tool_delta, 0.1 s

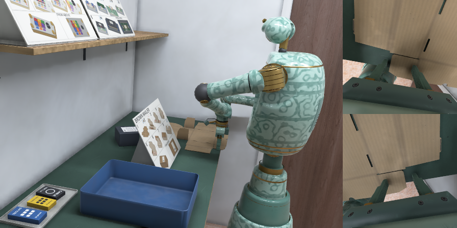R 393 665 2082, -2 100 -5, 21 6 98, 65. L 322 665 1758, 1 100 5, 21 -5 98, 65. Base. Camera 1499, 2 27 96, 100 -8 0

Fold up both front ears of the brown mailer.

R501500502501500499500 L501500501500500500501 B500500500
